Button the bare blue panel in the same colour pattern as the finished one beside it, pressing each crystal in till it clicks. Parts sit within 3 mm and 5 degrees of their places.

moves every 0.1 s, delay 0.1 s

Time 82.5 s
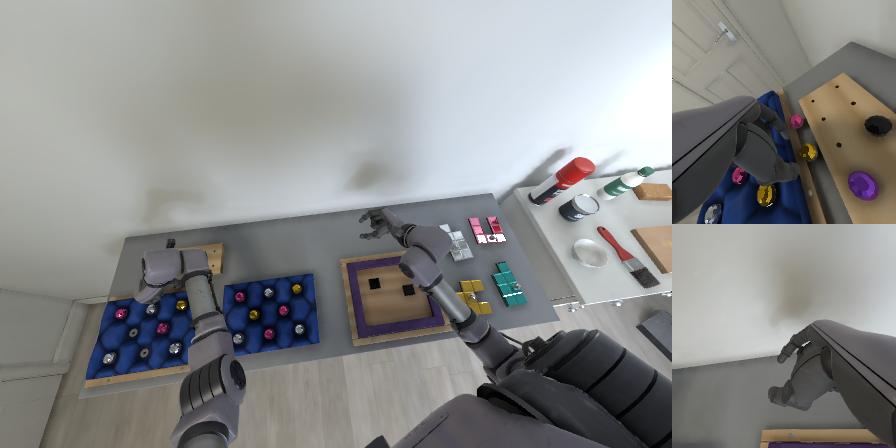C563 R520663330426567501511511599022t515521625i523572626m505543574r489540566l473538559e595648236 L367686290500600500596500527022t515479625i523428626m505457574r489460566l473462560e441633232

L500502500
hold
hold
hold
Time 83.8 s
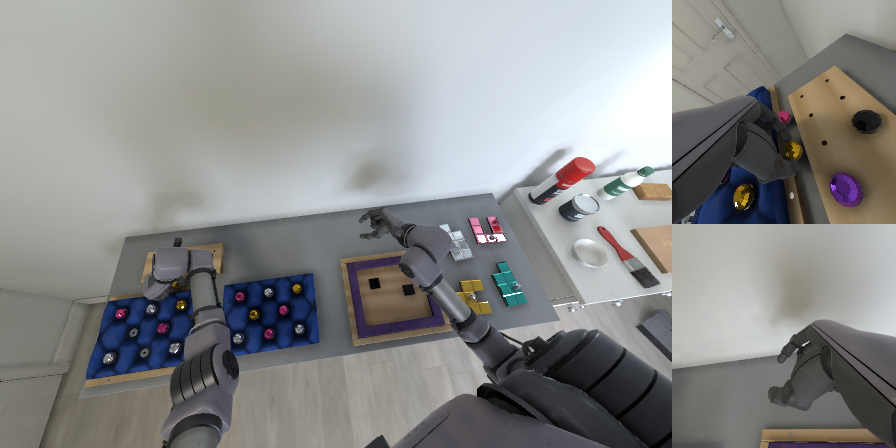C563 R520663330426567501510511599022t515521625i523572626m505543574r489540566l473538559e595648236 L366693293500600500596500528014t515473625i522432626m505457574r489460566l473462560e439628236

L500501500t501498499i500502499
Lt501494498i500505498m500500499r500500499l500500499
Lt501492498i499507498m500500497r500500497l500500497
Lt501493498
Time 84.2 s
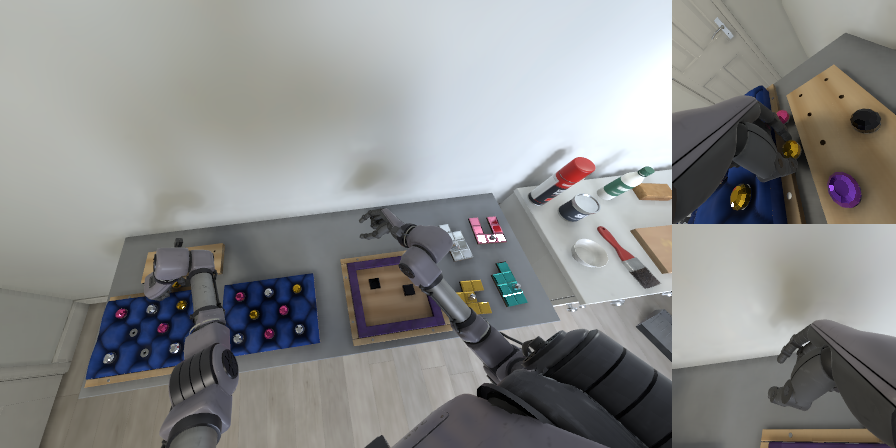C563 R520663330426567501510511599022t515521625i523572626m505543574r489540566l473538559e595648236 L366693293500600500596500528012t515472624i522434625m505457574r489460566l473462559e439628236

L500498500m500500497r500500497
L500487500m500500497r500500497l500500498
L499476499500501500500m500500497l500500498
L494470491500506500500m500500497r500500497l500500498
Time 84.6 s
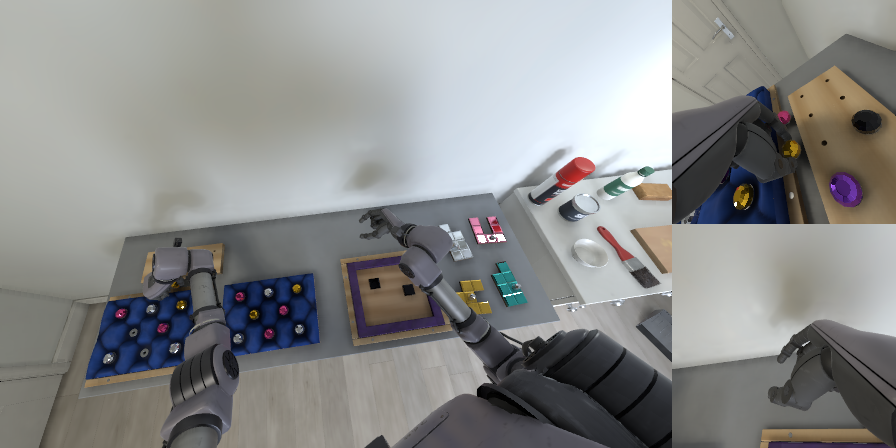C563 R520663330426567501510511599022t515521625i523572626m505543574r489540566l473538559e595648236 L366691293500600500596500528011t515471624i522434626m505457570r489460562l473462556e439628236

L488469481500511500500m500500497l500500498
L486477476500515500500
L486487477500517500500m500499497r500499498l500499498
L486493479500517500500
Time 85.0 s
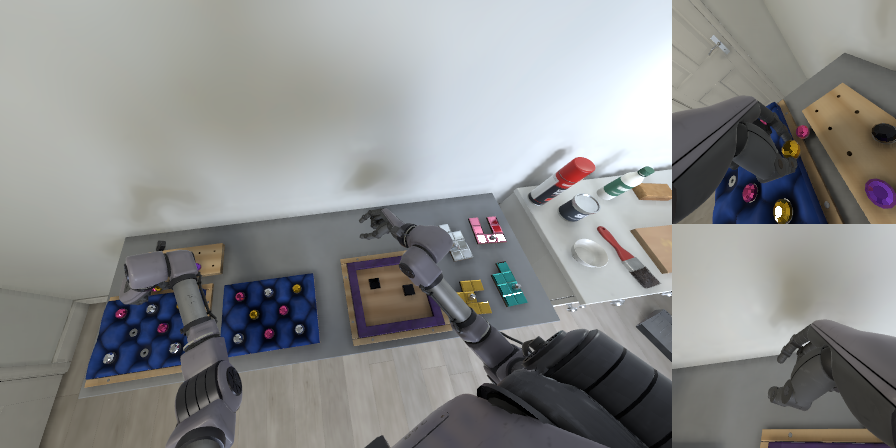C563 R520663330426567500510511599022t515521625i523572626m505543574r489540566l473538559e595648236 L362679287500600500599500513011t515471624i522434626m505457567r489460559l473462554e439636227

L487496480500517500500
L487499480500517500500
L487500480500517500500
L486500479500517500500
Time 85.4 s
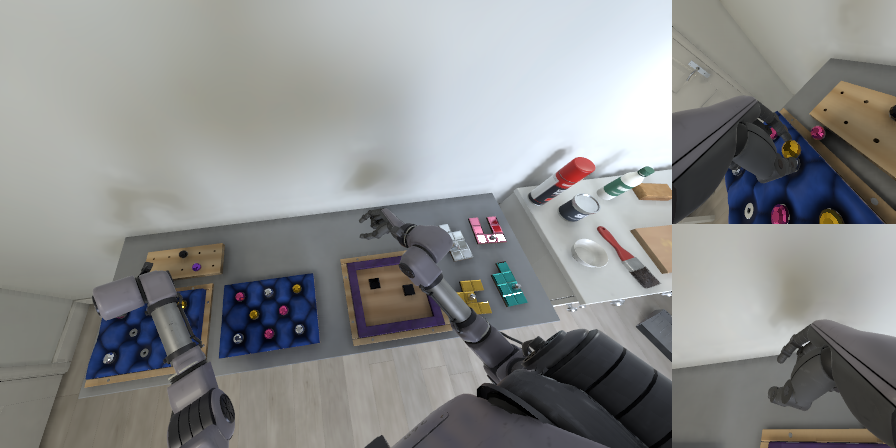C563 R520663330426567500510511599022t515521625i523572626m505543574r489540566l473538559e595648236 L356677277500600500599500487011t515471624i522434626m505456564r488459557l473461552e435641214

L485501478500517500500
L484503475500517500500
L483504472500516500500
L484504474500513500500
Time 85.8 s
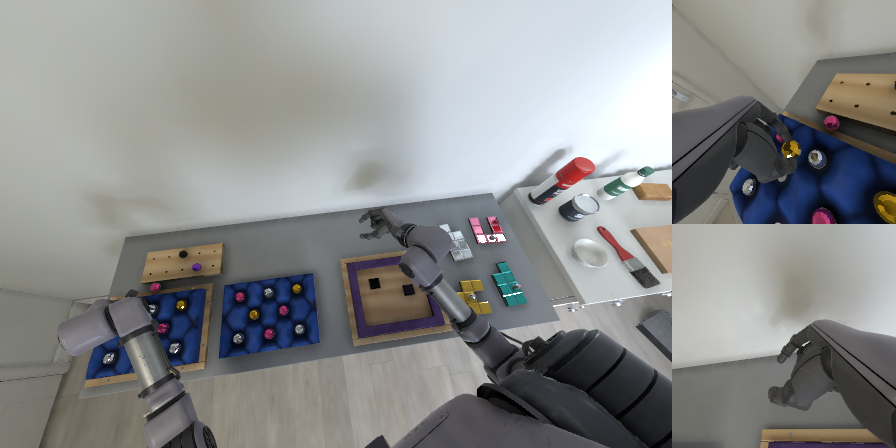C563 R520663330426567500510511599022t515521625i523572626m505543574r489540566l473538559e595648236 L350677268499600500592500461011t515471624i522434626m505456564r488459557l473461552e429643200

L487504480501508500500
L492503489501504500500
L497501495
L499501498
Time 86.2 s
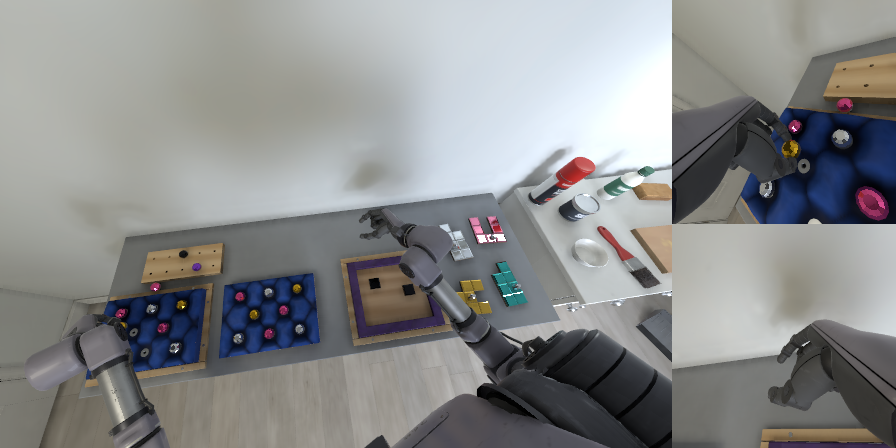C563 R520663330426567500510511599022t515521625i523572626m505543574r489540566l473538559e595648236 L344679259499600500586501449011t515471624i522434626m505456564r488459557l473461552e423642189

L499501499500500500500
hold
L500499500
hold
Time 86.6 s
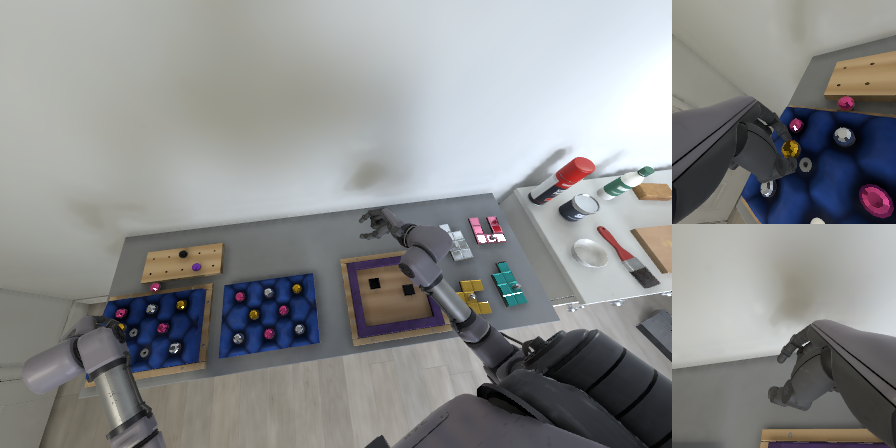C563 R520663330426567501510511599022t515521625i523572626m505543574r489540566l473538559e595648236 L344679258499600501586501448011t515471624i522434626m505456564r488459557l473461552e422642188

hold
hold
L505506496501500501500
L509512493502500501500
L507515494
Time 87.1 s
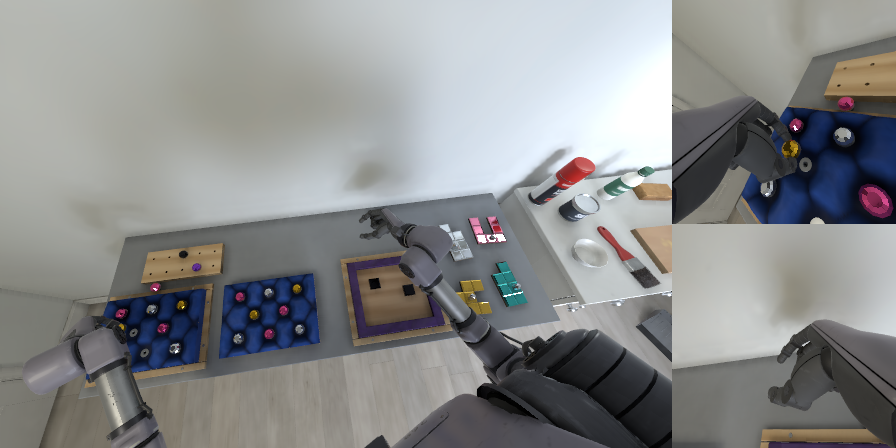C563 R520663330426567501510511599022t515521625i523572626m505543574r489540566l473538559e595648236 L344680258499600501586502449011t515471624i522434626m505456564r488459557l473461552e423642187

L502513498
L500509500
L500507500
L500505500
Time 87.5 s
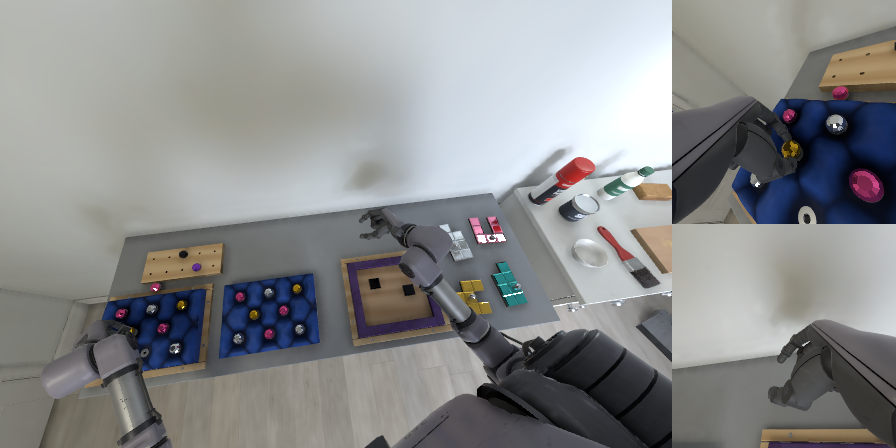C563 R520663330426567501510511599022t515521625i523572626m505543574r489540566l473538559e595648236 L346686256499600502586502449011t515471624i522434626m505456564r488459557l473461552e426644185

hold
hold
hold
Lt501496499i500505498r500499500l500499500
Lt500499500i500502500
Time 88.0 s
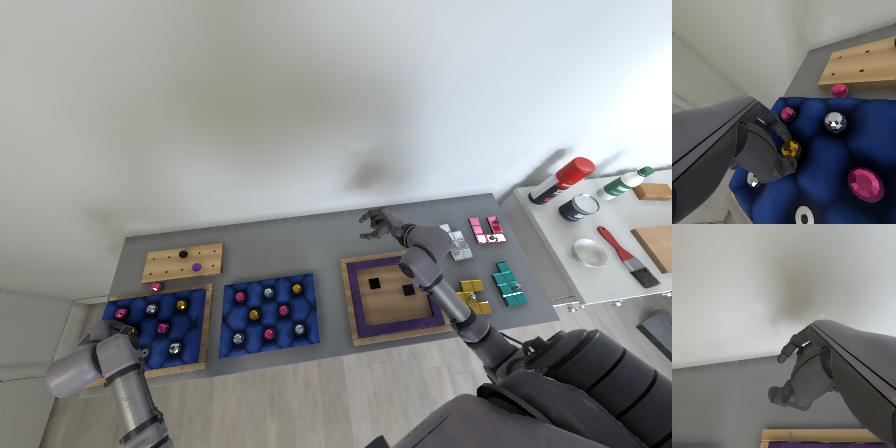C563 R520663330426567501510511599022t515521625i523572626m505543574r489540566l473538559e595648236 L346687256499600502586502449011t515471624i522434626m505456564r488459557l473461552e426644185

Lt500501500i500499500r500501500l500501500
Lr500501500l500501500
Lt500501500i500499500
Li500499500
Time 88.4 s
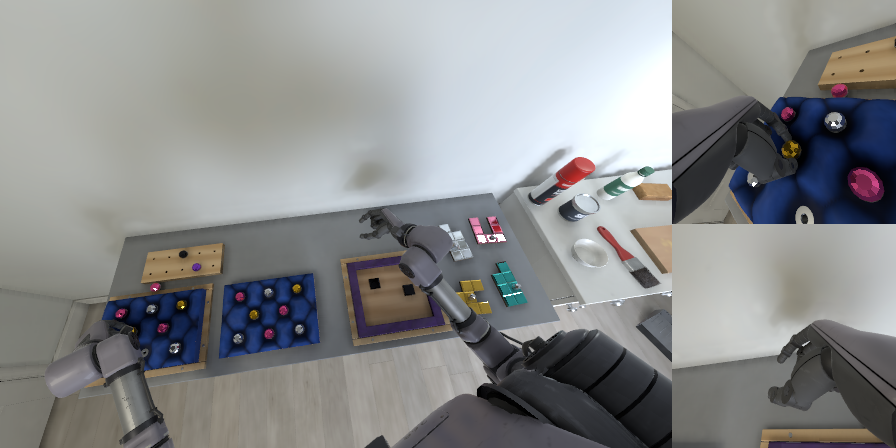C563 R520663330426567501510511599022t515521625i523572626m505543574r489540566l473538559e595648236 L346687256499600502586502449013t514473624i522433626m505456564r488459557l473462552e426644185

Lt500502500i500497500
Lt500502500
Lt500503500m500501503r500500503l500500502
Lm500500506r500501505l500501505
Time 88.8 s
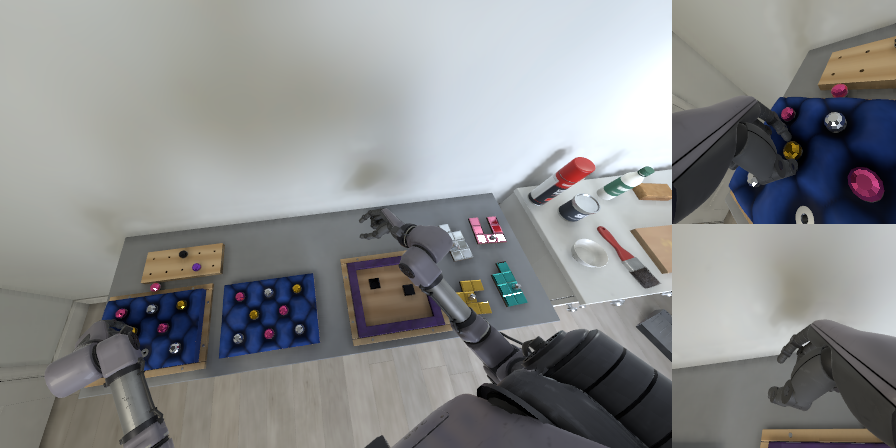C563 R520663330426567501510511599022t515521625i523572626m505543574r489540566l473538559e595648236 L346687256499600502586502449016t514474624i522430626m505456564r488459557l473462552e426644185

L500498500t501503500m500500506r500501506
L499491500502500500500t501505500i500498500m500500505l500500504
L497484501505501500500m500500504r500500503
L492486505507501500500t500502500i500498500r500500502l500500502
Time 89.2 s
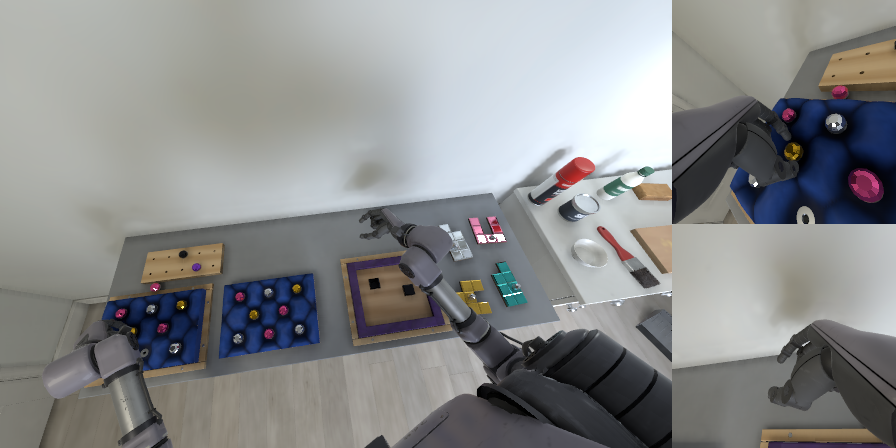C563 R520663330426567501510511599022t515521625i523572626m505543574r489540566l473538559e595648236 L346685256499600503586503449020t515478624i523429626m505456571r489460563l473463557e425643184

L488491508508500500500m500500502r500500502
L489497508508500500500
L493502505507501500500
L497505501
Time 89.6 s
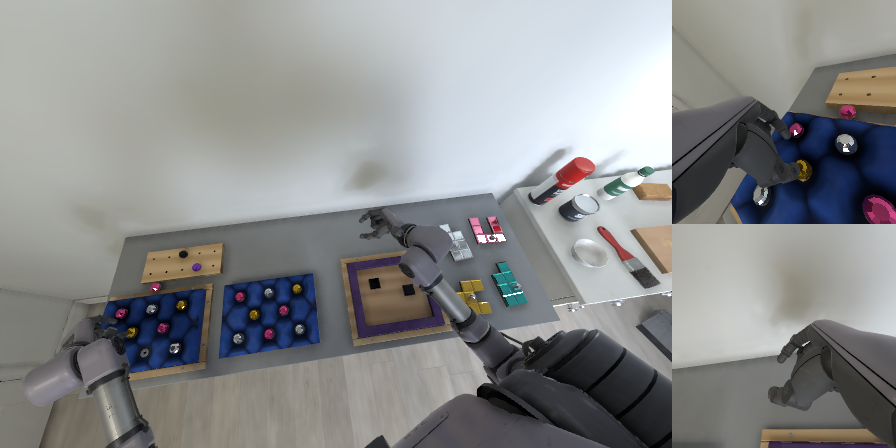C563 R520663330426567501510511599022t515521625i523572626m505543574r489540566l473538559e595648236 L342681260499599515585509449023t515480624i523428626m505456574r489460566l473462559e422642182

L499506500501500500500
L500508500
L500508500
L501507499
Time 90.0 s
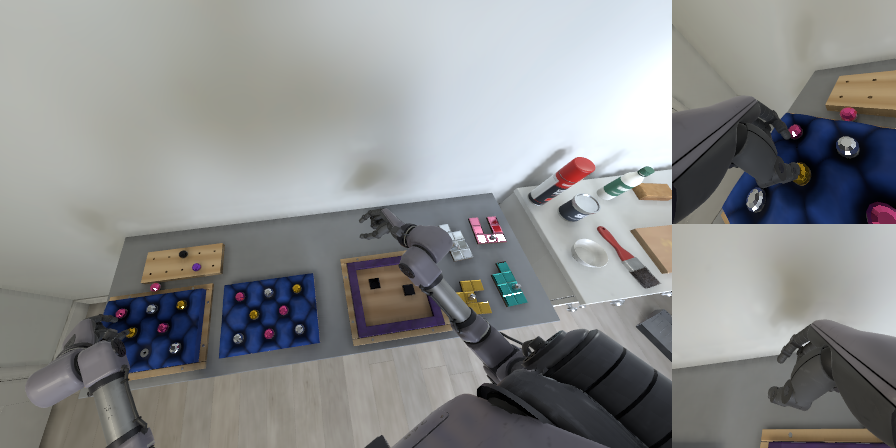C563 R520663330426567501510511599022t515521625i523572626m505543574r489540566l473538559e595648236 L341683260499598518585511448022t515479624i523428626m505456574r489460566l473462559e422641182

hold
hold
L502498499t499501501
L502491499
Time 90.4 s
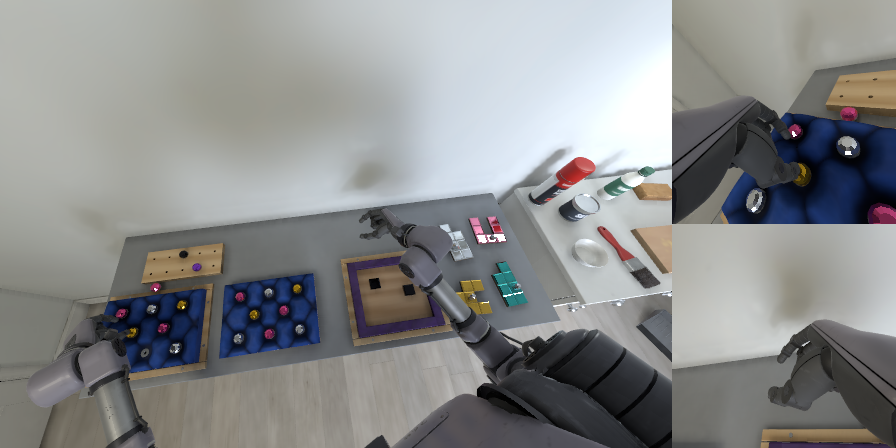C563 R520663330426567501510511599022t515521625i523572626m505543574r489540566l473538559e595648236 L341683260499598518585510448022t515479624i523427626m505456574r489460566l473462559e422641182

L500485500
L499484500
L500490500t500499500
hold
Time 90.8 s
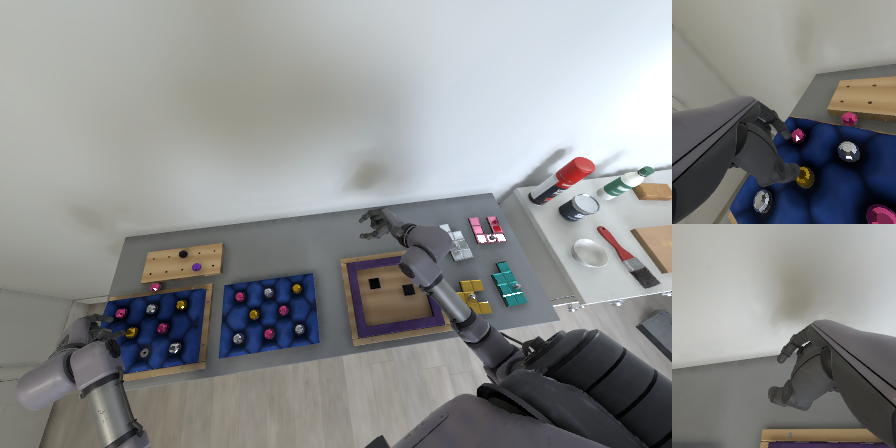C563 R520663330426567501510511599022t515521625i523572626m505543574r489540566l473538559e595648236 L341678260499598518585511448023t515480625i523427626m505456574r489460566l473462559e420641181

hold
hold
B500501500
B503509500
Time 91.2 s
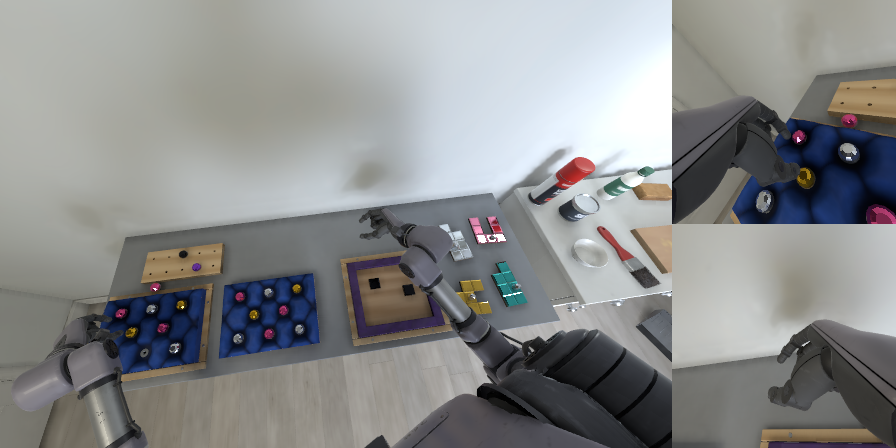C563 R520663330426567501510511599022t515521625i523572626m505543574r489540566l473538559e595648236 L341677260499598518585511448022t515480625i523427626m505456574r489460566l473462559e420641181

B508522500
B512531500
B512531500
B509521500
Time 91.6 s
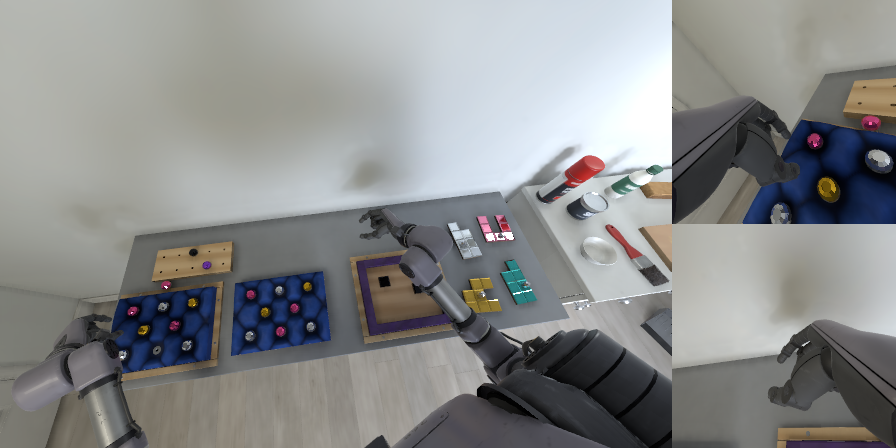C563 R520663330426567500510511599022t515521625i523572626m505543574r489540566l473538559e597648237 L341677260498598518585511448022t515480625i523427626m505456574r489460566l473462559e423641181

hold
hold
hold
hold
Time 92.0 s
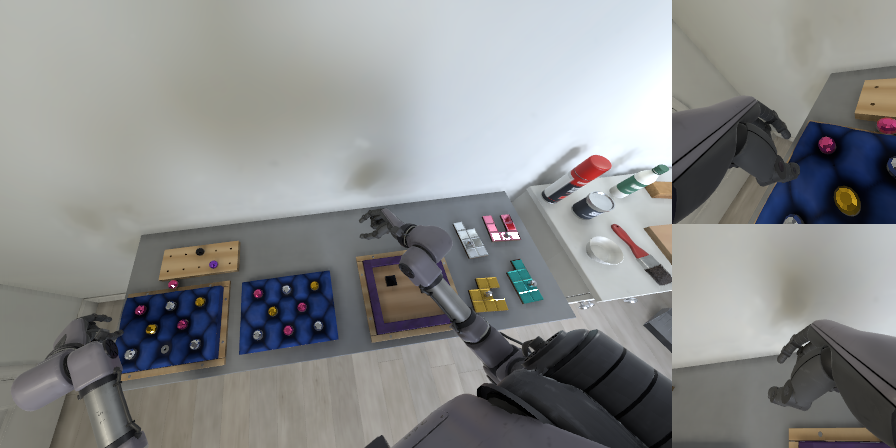C563 R521663330426567501511511599022t515521625i523572626m505543574r489540566l473538559e594648236 L342678260499598518585510448022t515480625i523427626m505456574r489460566l473462559e420641181

hold
hold
hold
hold
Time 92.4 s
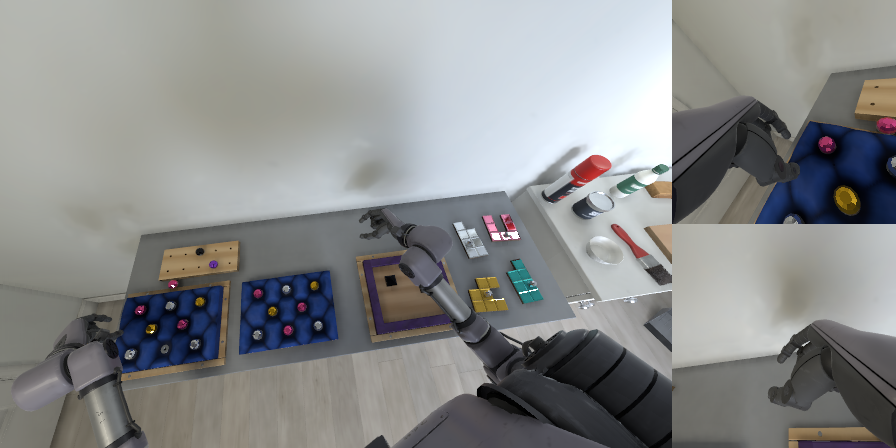C563 R520663330426567501510511599022t515521625i523572626m505543574r489540566l473538559e595648236 L341678260499598518585511448022t515480625i523427626m505456574r489460566l473462559e420641181

hold
B493503500
B482508500
B475511500
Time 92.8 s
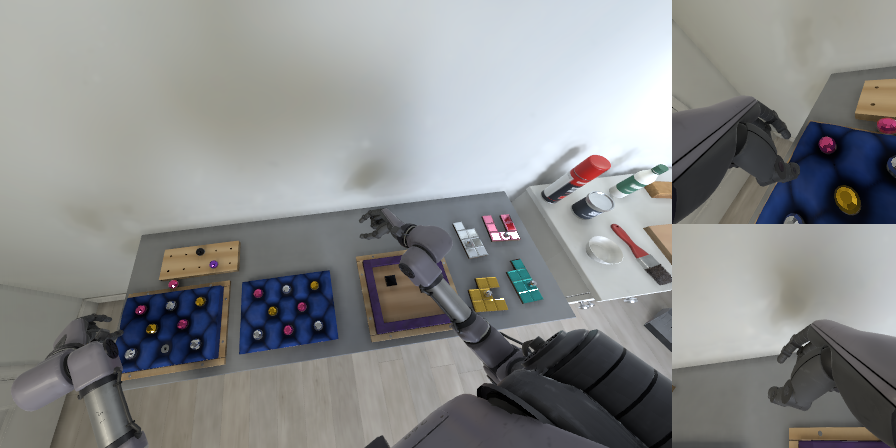C563 R520662331426567501510510599022t515521625i523572626m505543574r489540566l473538559e595648237 L341677261499598518585511448022t515480625i523427626m505456574r489460566l473462559e420641182

B478510500
hold
hold
hold
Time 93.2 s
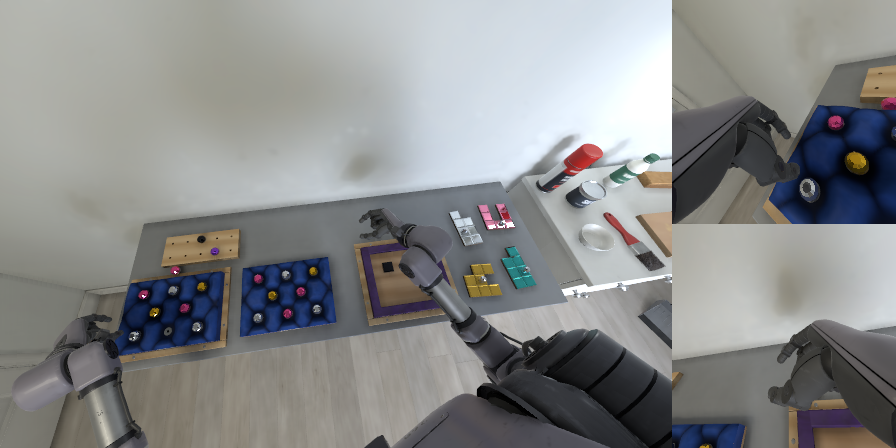C563 R520663330426567500511511599022t515521625i523572626m505543574r489540566l473538559e595647236 L341678259499598518585510448022t515480625i523427626m505456574r489460566l473462559e420641181

hold
hold
hold
hold
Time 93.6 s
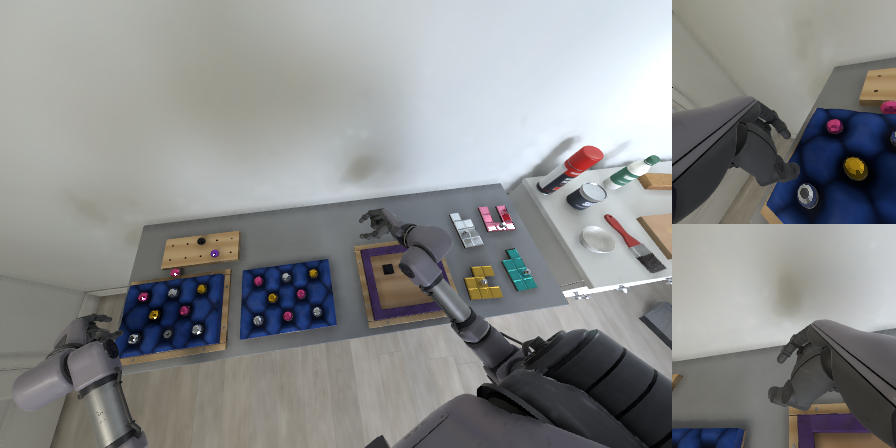C563 R520663330426567501510511599022t515521625i523572626m505543574r489540566l473538559e595648236 L341678260499598518585511448022t515480625i523427626m505456574r489460566l473462559e420641181

hold
hold
B498495500
B493484500
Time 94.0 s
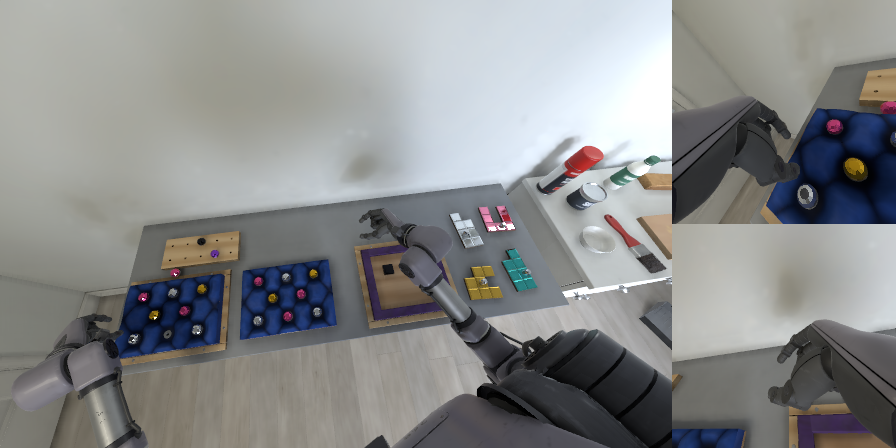C563 R520663330426567501510511599022t515521625i523572626m505543574r489540566l473538559e595648236 L341677260499598518585511448022t515480625i523427626m505456574r489460566l473462559e420641181

B488474500
B486471501
B490479501
hold
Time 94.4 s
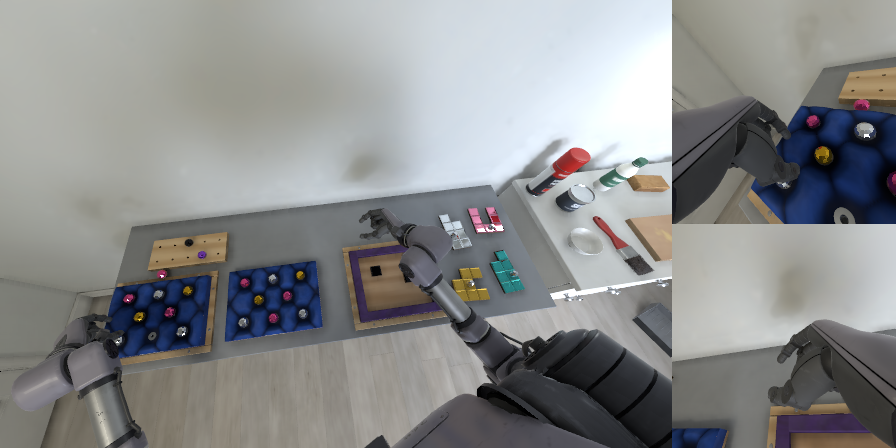C563 R521663330426567501510511599022t515521625i523572626m505543574r489540566l473538559e593648236 L342678260499598518585510448022t515480625i523427626m505456574r489460566l473462559e418641181

hold
hold
hold
hold
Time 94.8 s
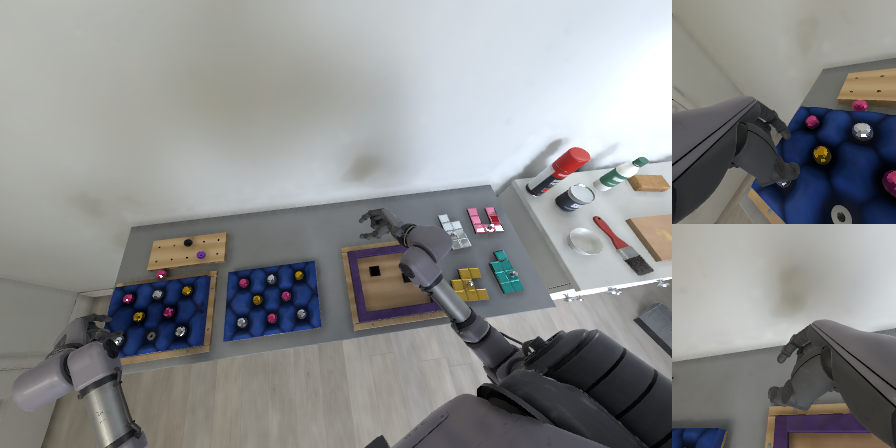C563 R520663330426567501510511599022t515521625i523572626m505543574r489540566l473538559e595648236 L341677260499598518585511448022t515480625i523427626m505456574r489460566l473462559e420641181

hold
hold
hold
hold
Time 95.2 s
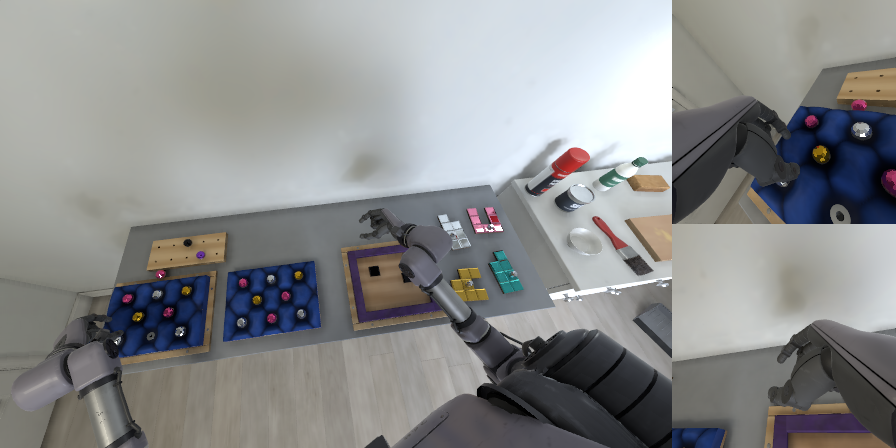C563 R520663330426567501510511599022t515521625i523572626m505543574r489540566l473538559e595648236 L341677260499598518585511448022t515480625i523427626m505456574r489460566l473462559e420641181

B501497500
B506488500
B513474500
B518464500
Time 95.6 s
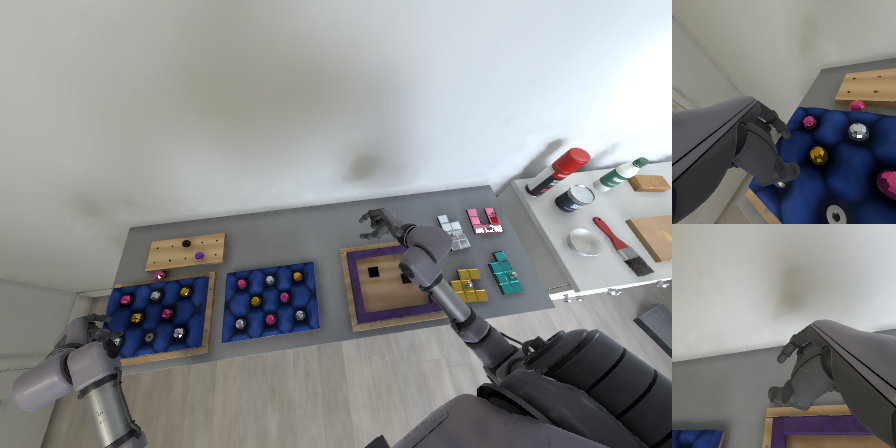C563 R520663330426567500511511599022t515521625i523572626m505543574r489540566l473538559e594647235 L341677259499598518585511448022t515480625i523427626m505456574r489460566l473462559e420641180

B519463500
B515471501
B508485501
hold
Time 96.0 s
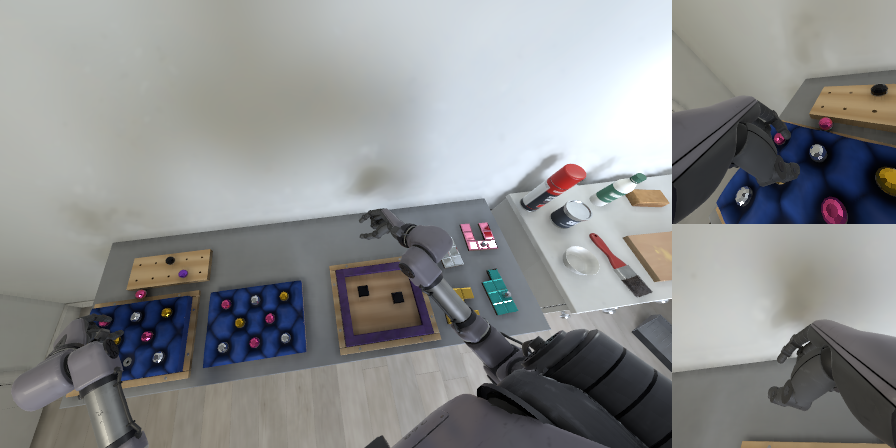C563 R521662331426567501510511599022t515521625i523572626m505543574r489540566l473538559e595648236 L342678260499598518585511448022t515480625i523427626m505456574r489460566l473462559e420641181

hold
hold
hold
hold
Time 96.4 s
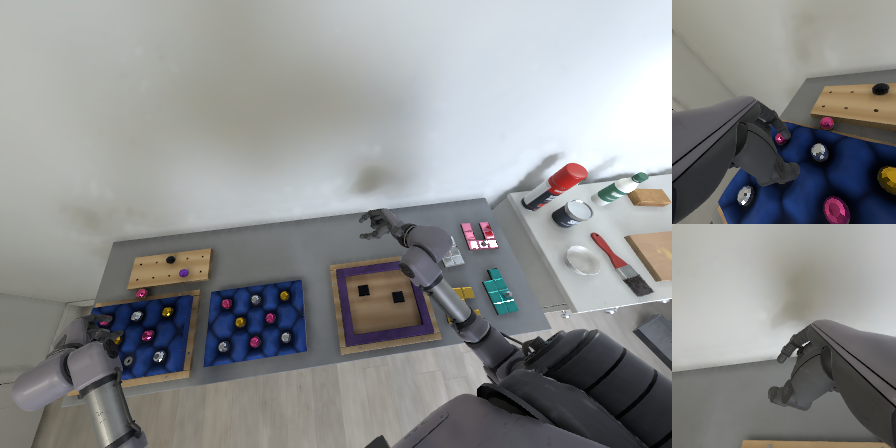C563 R520663330426567501510511599022t515521625i523572626m505543574r489540566l473538559e595648236 L341678260499598518585511448022t515480625i523427626m505456574r489460566l473462559e420641181

hold
hold
B505506500
B514517500
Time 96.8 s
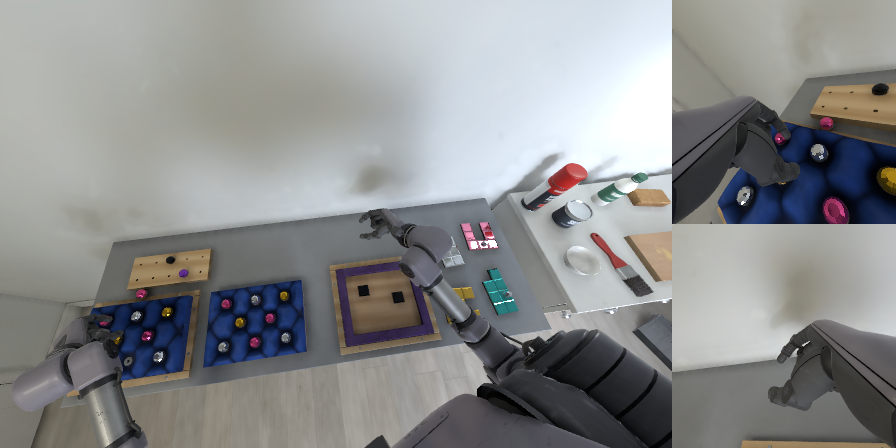C563 R521663330426567501510511599022t515521625i523572626m505543574r489540566l473538559e595648236 L341678260499598518585511448022t515480625i523427626m505456574r489460566l473462559e420641181

B523527500
B527532501
B523529501
B515519500
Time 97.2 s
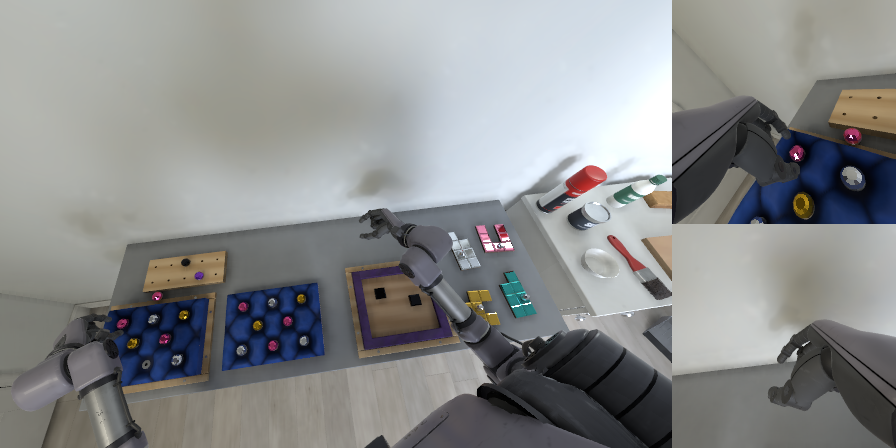C563 R520663330426567501510511599022t515521625i523572626m505543574r489540566l473538559e595648236 L341677260498598518585511448022t515480625i523427626m505456574r489460566l473462559e421641181

hold
hold
hold
hold
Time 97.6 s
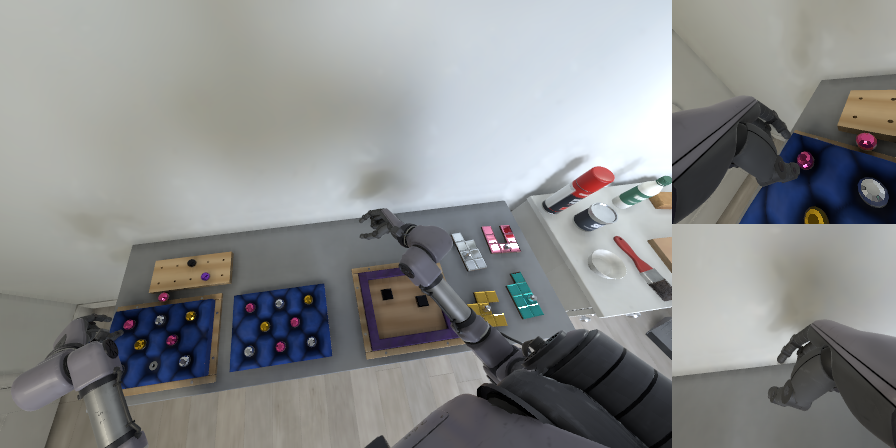C563 R521663330426567501510511599022t515521625i523572626m505543574r489540566l473538559e594648236 L342678260499598518585510448022t515480625i523427626m505456574r489460566l473462559e420641181

hold
hold
hold
L505499507498492499500
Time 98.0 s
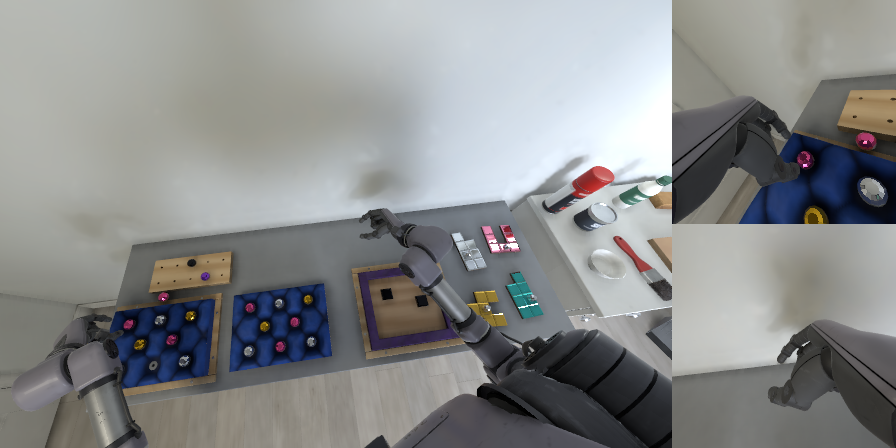C563 R520663330426567501510511599022t515521625i523572626m505543574r489540566l473538559e595648236 L341678260499598518585511448022t515480625i523427626m505456574r489460566l473462559e420641181

L510498514496484499500
L514498519494478498500
L514499519492473498500
L513500518492471498500
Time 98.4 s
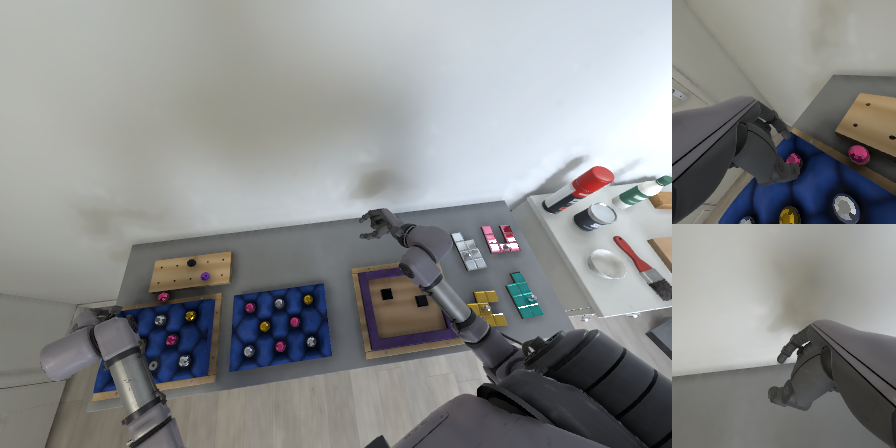C563 R520663330426567501511511599022t515521625i523572626m505543574r489540566l473538559e595648236 L346677265498599511596506472022t515480625i523427626m505456574r489460566l473462559e426643192

L514502519492471497500
L515509522491471497500
L516516523491473498500
L516519521494480499500
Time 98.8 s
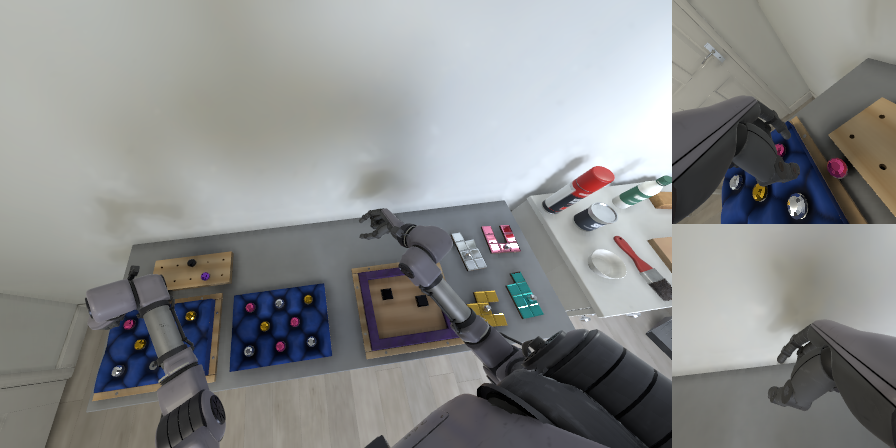C563 R520663330426567501511511599022t515521625i523572626m505543574r489540566l473538559e595648236 L352680274500600498599500515022t515480625i523427626m505456574r489460566l473462559e432639216

L511518514497489500500
L506514507498494500500
L503506503
L501502502
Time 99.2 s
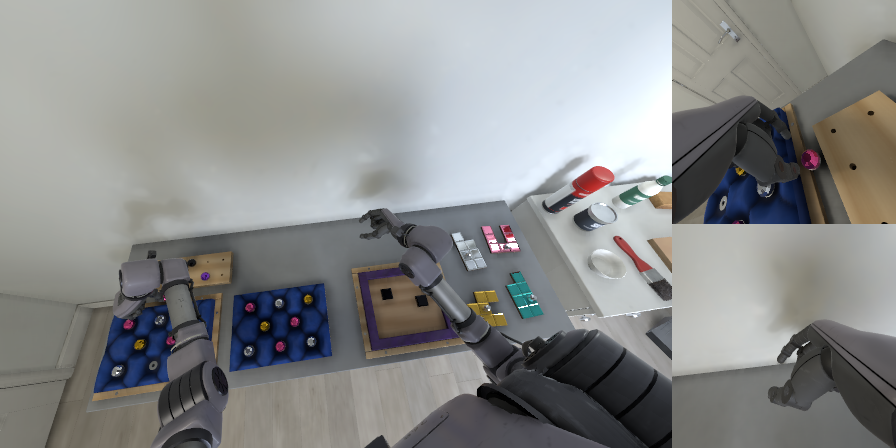C563 R520663330426567501511511599022t515521625i523572626m505543574r489540566l473538559e595648236 L356686279501600493595501530022t515480625i523427626m505456574r489460566l473462559e434632228

hold
hold
hold
L504503505
L507506509499499500500
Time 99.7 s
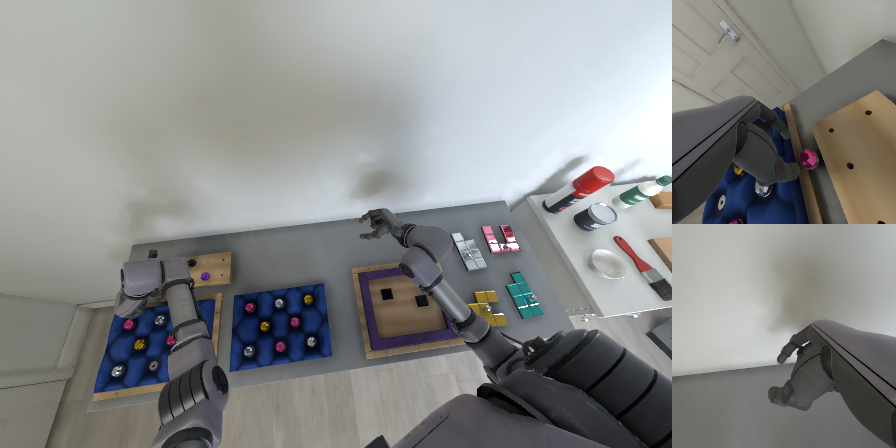C563 R520663330426567501510511599022t515521625i523572626m505543574r489540566l473538559e595648236 L356687279501600493595501530022t515480625i523427626m505456574r489460566l473462559e434632229

L506509509
L503512505t500497500i500502500
L501511502t500494500i499505500
L501508500t500494500i499506500
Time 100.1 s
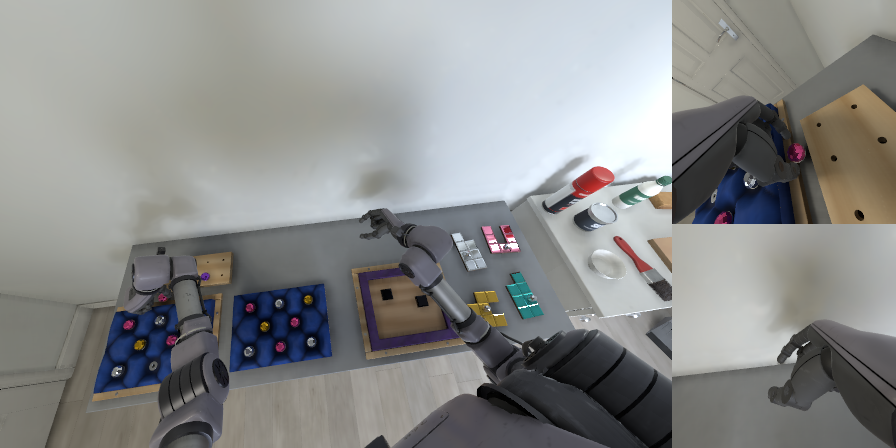C563 R520663330426567501510511599022t515521625i523572626m505543574r489540566l473538559e595648236 L359691282501600492595501531021t515478625i523428626m505456574r489460566l473462559e434629233

L500505500t500494500i499505500
L500503500t500494500i499505500
Lt501497499i500503499
Lt501494498i499507498m500500498r500500498l500500498
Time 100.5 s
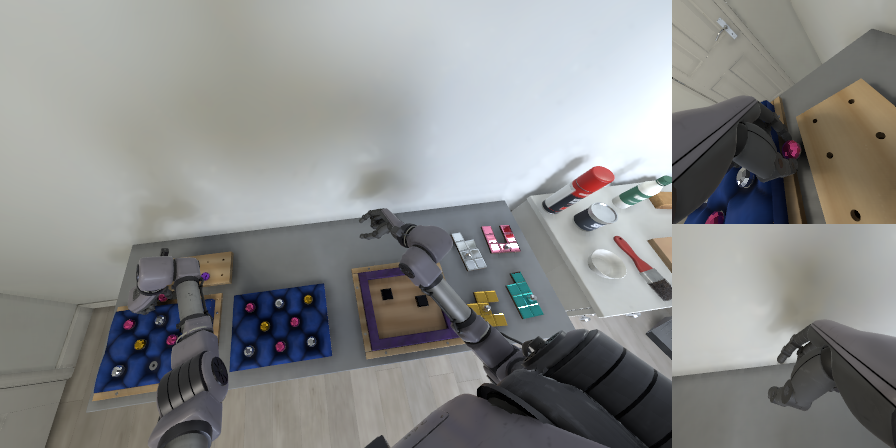C563 R520663330426567501510511599022t515521625i523572626m505543574r489540566l473538559e595648236 L359693283501600492595501531012t515473625i522433626m505456574r489460566l473462559e434629233

Lt501493498m500500497r500500497
Lt501492498i499508498m500500497l500500497
L500498500m500500497r500500497
L500488500m500500497r500500497l500500498
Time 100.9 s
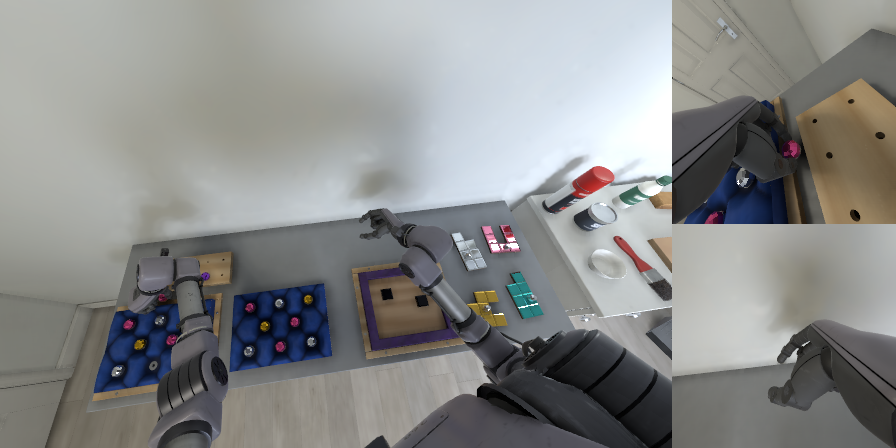C563 R520663330426567501510511599022t515521625i523572626m505543574r489540566l473538559e595648236 L359693283501600493595501531011t514472624i522435625m505456571r489460563l473462557e434629233

L500475498500501500500m500500497l500500498
L501465490500505500500m500500497r500500497l500500498
L503462481500509500500
L505471473500513499500m500500497r500499498l500499498
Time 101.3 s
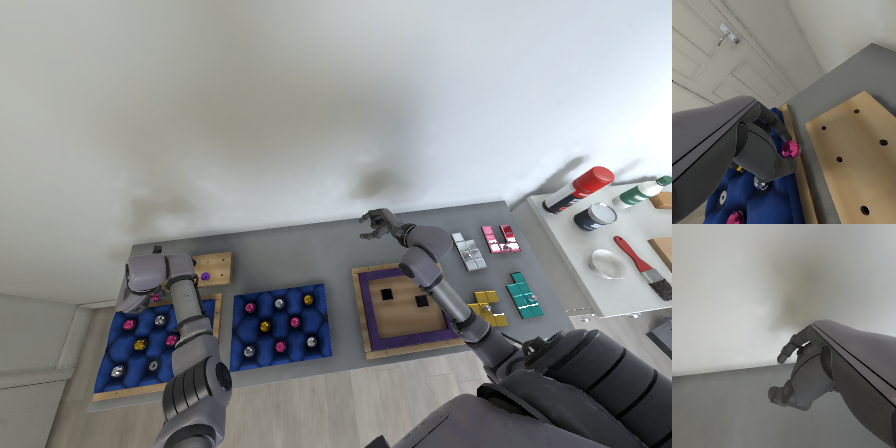C563 R520663330426567501510511599022t515521625i523572626m505543574r489540566l473538559e595648236 L359683281501600493596501528011t514472624i522435625m505456568r489460560l473462555e436633229

L505481470500516499500
L505488470500518500500
L505495471499518500500m500499499r500499499l500499499
L505499471499519500500
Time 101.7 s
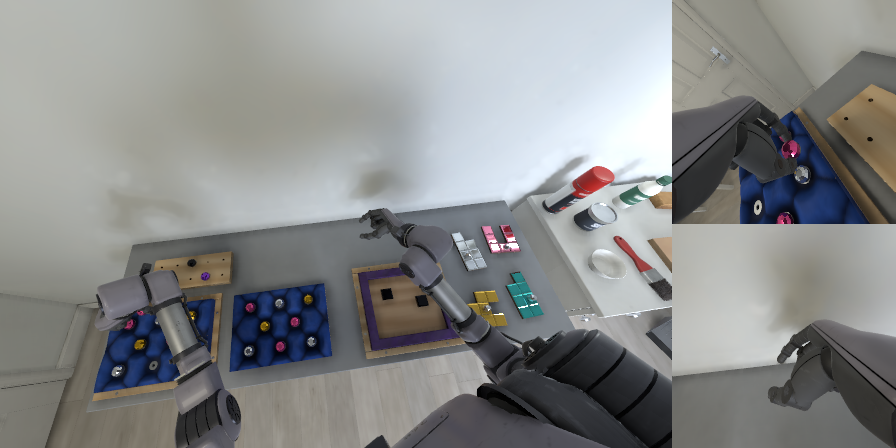C563 R520663330426567500510511599022t515521625i523572626m505543574r489540566l473538559e595648236 L361673269499600493600501505011t514472624i522435625m505456565r488459558l473462553e439643213

L504500471500518500500
L504501470500518500500
L505502469500518500500
L506506465500518500500
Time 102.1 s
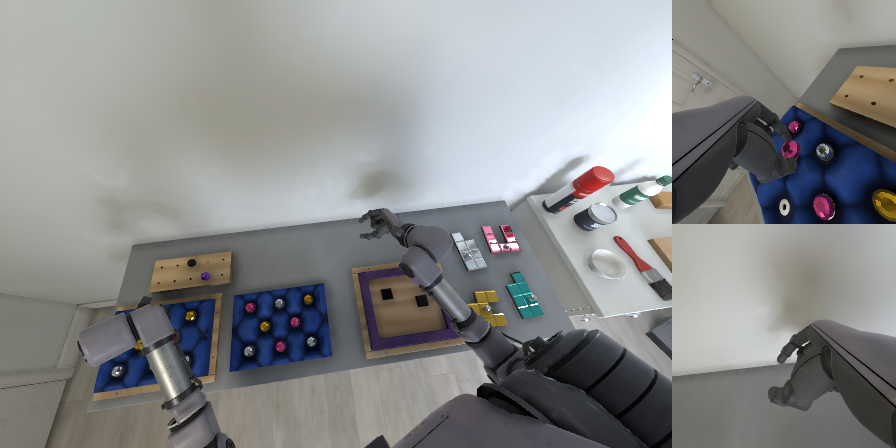C563 R520663330426567500510511599022t515521625i523572626m505543574r489540566l473538559e595648236 L363673254497600493596501474011t514472624i522435625m505455564r488458557l472461552e439649188

L506510463500517499500
L506511469500512499500
L504510478501507500500
L503507488501504500500
